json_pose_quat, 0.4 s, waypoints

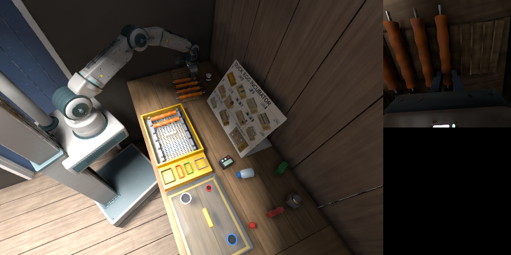R 729 -46 28, 1 0 -100, 51 86 0, 22. Base. Camera 24 -708 881, 40 38 -83, 69 -73 0
{"arm": {"position": [0.729, -0.046, 0.028], "rotation": [0.003, 0.266, 0.964, 0.002], "gripper": 0.022}, "base": [0.000, 0.000, 0.000]}

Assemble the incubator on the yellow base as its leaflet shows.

{"arm": {"position": [0.720, -0.053, 0.062], "rotation": [0.004, 0.264, 0.964, 0.001], "gripper": 0.013}}
